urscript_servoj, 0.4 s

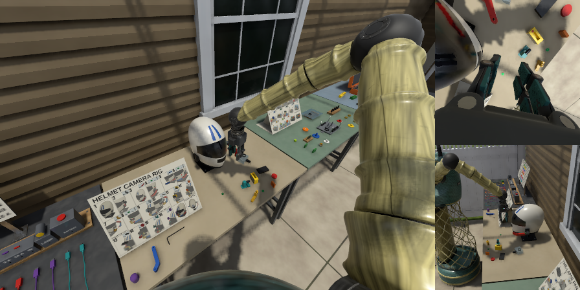R joints 126 32 25 102 117 47 99, 756 -290 1058, 2 -3 -100, -84 -54 0, 37. Torso joints 825. Base. Head -15 40. Camera 132 -23 1683, 74 -19 -64, -26 -97 0
servoj([2.1935, 0.5612, 0.4382, 1.7745, 2.0368, 0.8129, 1.7315])
rq_move(170)
set_torso([0.825])
set_base([0.000, 0.000, 0.0000])
set_head([-0.2579, 0.6991])

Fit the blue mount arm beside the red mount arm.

servoj([2.1863, 0.4803, 0.4825, 1.9475, 1.9209, 0.7418, 1.6702])
set_base([0.000, 0.000, -0.0005])
